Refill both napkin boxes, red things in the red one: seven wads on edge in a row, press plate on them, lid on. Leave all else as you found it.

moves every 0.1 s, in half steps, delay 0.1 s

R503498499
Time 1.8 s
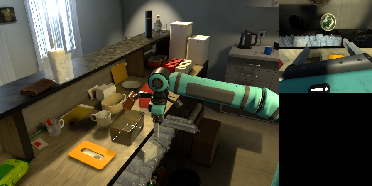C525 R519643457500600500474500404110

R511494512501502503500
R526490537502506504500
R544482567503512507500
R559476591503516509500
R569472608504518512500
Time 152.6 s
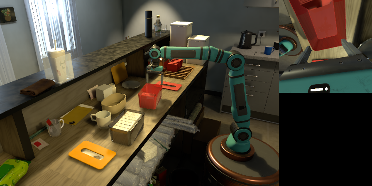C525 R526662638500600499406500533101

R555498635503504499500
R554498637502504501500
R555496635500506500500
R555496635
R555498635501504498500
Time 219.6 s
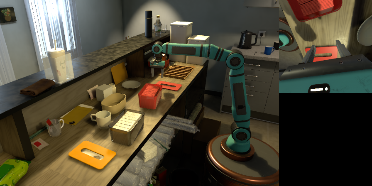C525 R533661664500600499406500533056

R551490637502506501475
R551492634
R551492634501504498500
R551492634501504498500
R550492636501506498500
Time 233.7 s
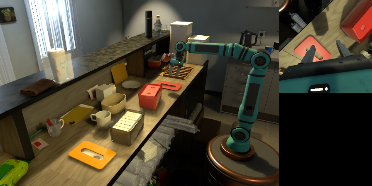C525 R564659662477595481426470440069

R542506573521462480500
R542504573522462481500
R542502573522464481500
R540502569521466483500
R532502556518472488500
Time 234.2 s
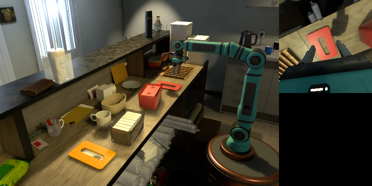C525 R573660677494600492443490419069

R522502542516480491500
R515500525511488495500
hold
hold
R503496499500500500500
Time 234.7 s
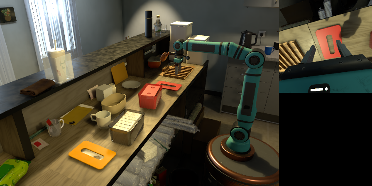C525 R577661685500600500453500412069

hold
R501498498
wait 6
R502498497
hold
hold
R501498498
hold
hold
R482516495
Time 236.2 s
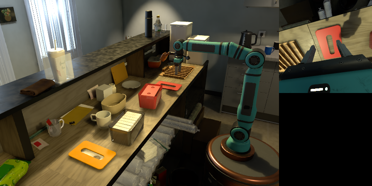C525 R577661684500600500453500412069

R460534492
R433560488
R416576484
R409584481
R413586482
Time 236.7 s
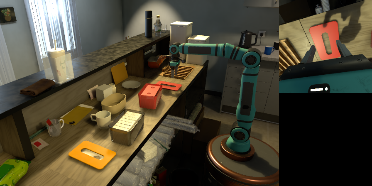C525 R567669683500600500453500412069

R433582485
R455578491
R479564495
R492552497
R501538498
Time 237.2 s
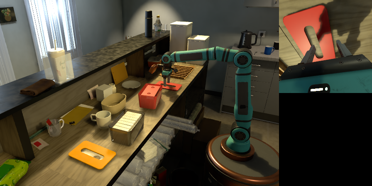C525 R553687680500600500453500412069

R503524499
R503514499
hold
hold
hold
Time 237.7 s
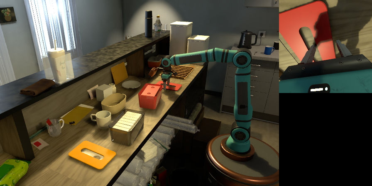C525 R553693680500600500453500412069

R502496501500498500477
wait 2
R501498498
hold
R501498498500500500495
hold
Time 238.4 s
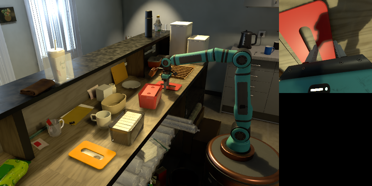C525 R553693680500600500454500411051

hold
R503470499
R503440499
R503400499
R502378497
R501368488
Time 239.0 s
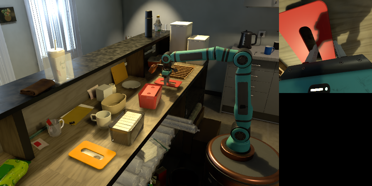C525 R553683680500600500454500411051

R501372477500502500500
R500394461500512500500
R499420448500522500500
R497446430500534500500
R496462417500540500500
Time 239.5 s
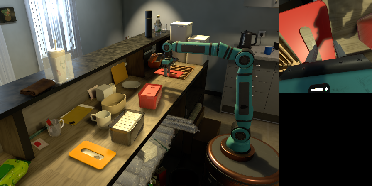C525 R553660673500600500447500415051

R498468404500546500500
R498468397500546500500
R497468394500546500500
R497470391500546500500
R497470391500546500500
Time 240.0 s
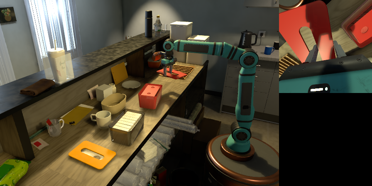C525 R552654653500600500422500438051

R497470391500546500500
R497470391500546500500
R497470391498546499500
R497470391497546501500
R496470393499546502500
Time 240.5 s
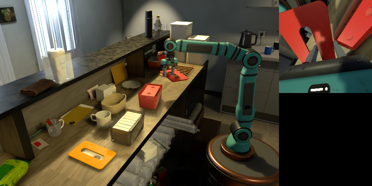C525 R551648630500600501405500468051

R497470394500546500500
R497470394500546500500
R497470391498546499500
R496470393498546499500
R497470394498546499500
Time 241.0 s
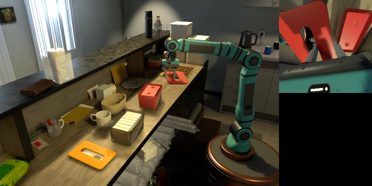C525 R550642607500600501400500502051

R499472402498544499500
R499476420499534502500
R501482442497524501500
R500488468498514499500
hold
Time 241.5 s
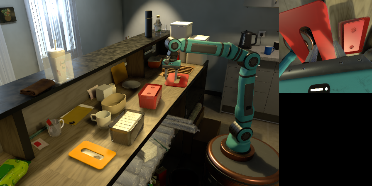C525 R549637589500600500404499529051

R501496498500502500500
hold
R504496501
hold
hold
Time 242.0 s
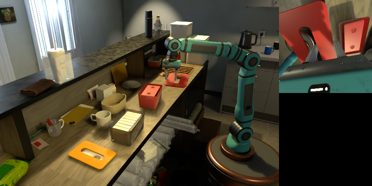C525 R549637588500600500405500530051

hold
hold
hold
hold
R505496503
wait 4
R484506516
R464518531
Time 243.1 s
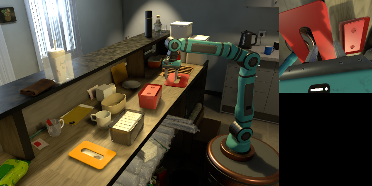C525 R549637588500600500405500530051

R436532551
R421540562
R412544568
R410546572500500500500
R409548573
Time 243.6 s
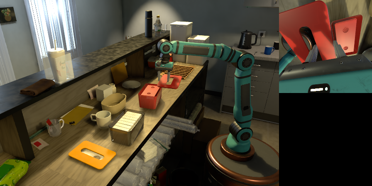C525 R536644598500600500405500530051

R409548573
R409546573
R413544571
R425542560500498500500
R441542547
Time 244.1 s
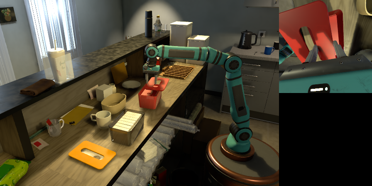C525 R516654613500600500405501530051

R462542530
R480540518
R493530510
hold
hold
